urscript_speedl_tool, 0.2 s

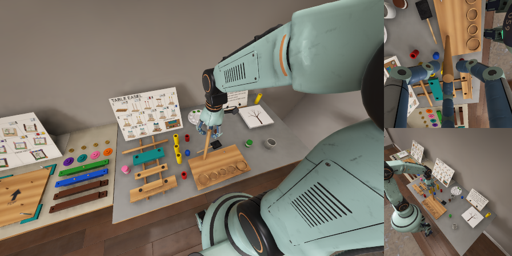R 78 463 333, 1 100 0, -36 0 -93, 30, tips 0 -23 146, 20 11 146, -20 11 146. Base. Head -17 53. Camera 1562, 0 79 61, 100 0 0

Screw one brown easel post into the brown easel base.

speedl(in_tool([0.000, 0.000, 0.000, 0.00, 0.00, 0.00]), a=5)
rq_move(226)
set_thumb([0.000, 0.061, 0.000])
set_index([-0.046, -0.025, 0.000])
set_middle([0.048, -0.027, 0.000])
set_base([0.000, 0.000, 0.00])
set_head([0.00, 0.00])
